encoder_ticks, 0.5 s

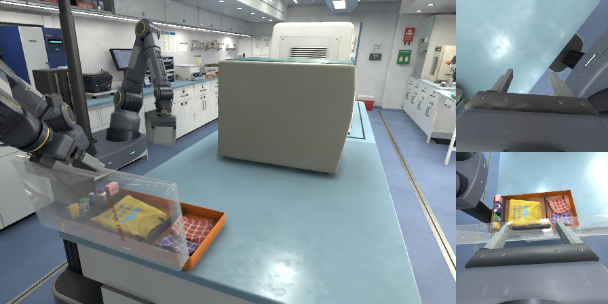R joints 51 42 28 47 5 107 -117, 471 -452 309, 0 72 -69, 100 0 0, 99. L joints -21 15 -12 139 -24 31 -30, 286 160 160, 0 -9 -100, -87 -49 4, 79. Torso joints 595. Base. Camera 1040 -917 579, -35 87 -34, 93 38 2
2632,2531,2370,2582,2100,3264,717,99,1813,2223,1916,3626,1778,2396,1704,79,595,0,0,2048

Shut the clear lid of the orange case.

2633,2530,2370,2587,2101,3260,717,70,1813,2223,1916,3625,1778,2396,1704,79,595,0,0,2048
